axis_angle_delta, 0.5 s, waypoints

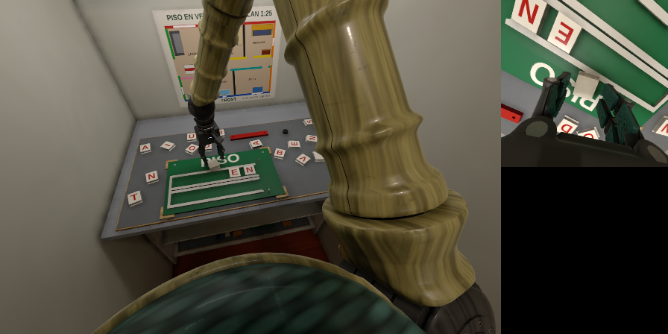R 706 -132 82, -1 -1 -100, -2 100 -1, 57. Head -25 48. Camera 122 -34 649, 61 -28 -74, -42 -91 0

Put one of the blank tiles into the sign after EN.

position: 0.5 0.2 -1.2; rotation: 0.43 0.88 -0.17 2.5; gripper: 5.4
